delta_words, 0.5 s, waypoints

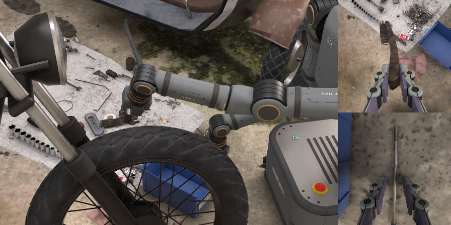R 148 1554 1455, -6 100 3, 44 0 90, 30. L -134 1108 1252, -29 89 36, 96 26 14, 16. Camera 1576, -1 66 75, 100 1 0

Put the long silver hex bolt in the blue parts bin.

R down 3 close 10 L up 1 tipaway 0 close 16
